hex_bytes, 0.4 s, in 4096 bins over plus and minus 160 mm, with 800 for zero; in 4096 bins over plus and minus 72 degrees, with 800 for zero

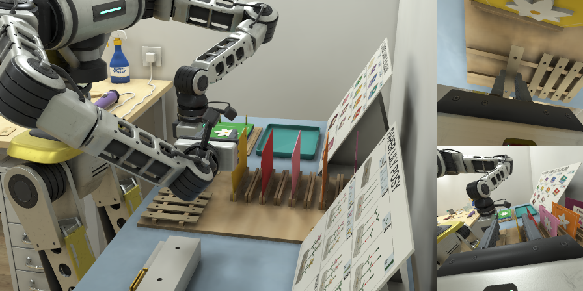R -5 401 1081, 23 0 97, 97 0 -23, 49. L -63 543 1247, 0 100 0, -23 0 -97, 21. Base. Camera 585, -1 36 93, 100 1 0

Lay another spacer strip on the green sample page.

8008008008008008008E888338B754800800800FF2800800800
